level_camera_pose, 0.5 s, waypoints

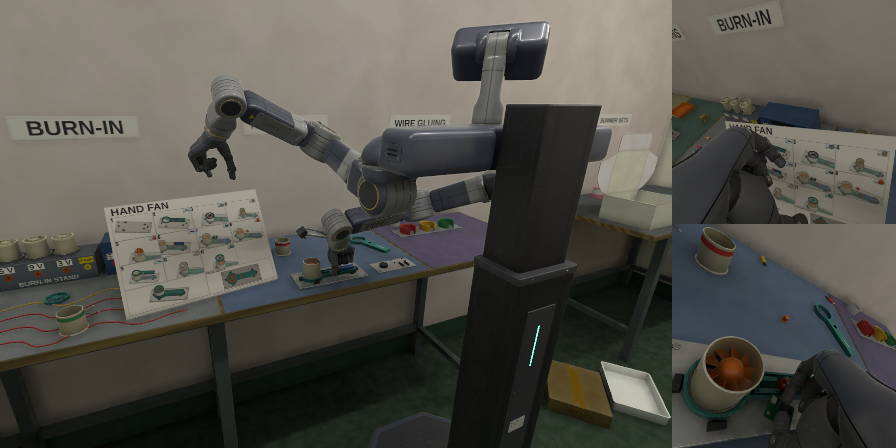R 4 507 998, 0 100 3, 13 -3 99, 2, tips 18 33 106, 19 57 107, 7 44 66, -10 42 58, -21 41 53. L -300 175 905, 13 93 35, 94 1 -35, 37, tips 15 -11 124, 15 -82 126, 7 -44 74, -10 -40 66, -21 -39 60. Base. Camera 533, 0 32 95, 100 -1 0
R501627499500600503513497599002t500500500i500500500m500500500r500500500l500500500 L425544476513593535594501465037t500500500i500500500m500500500r500500500l500500500 B500500500

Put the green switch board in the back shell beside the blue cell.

R498627503499600503479497598000t500501500i501497498 L425544476513593535593500464037r500500501
